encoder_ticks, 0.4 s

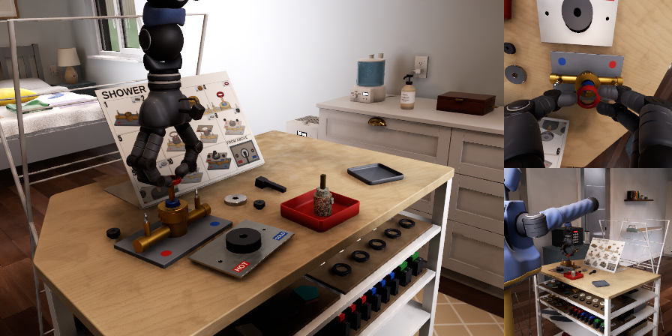R joints 102 8 -113 85 -68 15 82, 786 108 122, 1 5 -100, 7 100 5, 30, tips 0 -28 158, 15 24 160, -15 25 160. Torso joints 744. Camera 233 694 420, 50 -80 -33, -85 -52 -4
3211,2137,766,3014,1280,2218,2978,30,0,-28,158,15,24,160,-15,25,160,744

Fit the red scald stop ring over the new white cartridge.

3189,2136,761,3009,1291,2198,2975,15,0,-22,156,15,18,157,-15,18,157,744
